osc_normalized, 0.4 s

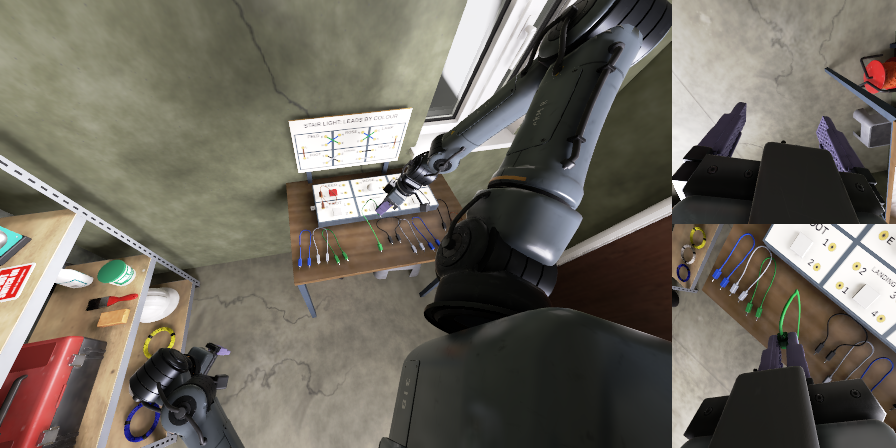R 208 -566 1029, 39 12 -91, -15 -97 -20, 12. L 492 63 951, 0 0 -100, 0 -100 0, 94. Base. Head -69 57. Camera 185 -65 1669, 20 -50 -84, -93 -36 0

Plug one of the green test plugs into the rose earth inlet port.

[0.072, -0.153, 0.326, -0.235, -0.414, 0.408, 1.00, 0.000, 0.000, 0.000, 0.000, 0.000, 0.000, -1.00, 0.000, 0.000, 0.000, 0.000, 0.000]
